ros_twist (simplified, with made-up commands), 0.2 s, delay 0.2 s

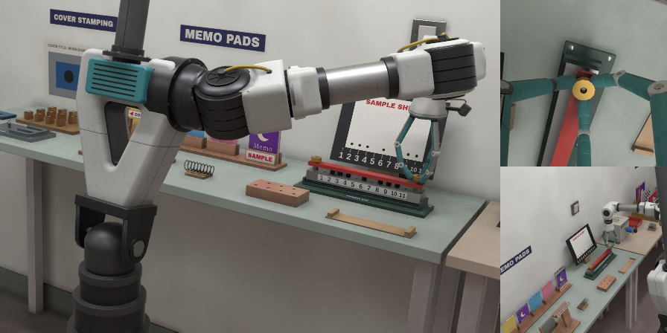R 621 -406 85, 0 0 -100, -98 22 0, 20, tips 0 -16 198, 14 7 198, -14 9 198. Base. Camera -949 -852 530, 83 48 -27, 52 -85 7

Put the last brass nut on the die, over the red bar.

twist: {linear: {x: -0.002, y: 0.001, z: 0.000}, angular: {x: 0.00, y: 0.00, z: -2.03}}
gripper: {position: 0.005}
thumb: {thumb_x: 0.000, thumb_y: 0.000, thumb_z: 0.000}
index: {index_x: 0.001, index_y: 0.005, index_z: -0.003}
middle: {middle_x: 0.000, middle_y: 0.000, middle_z: 0.000}
cmd_vel: {linear: {x: 0.000, y: 0.000}, angular: {z: 0.00}}
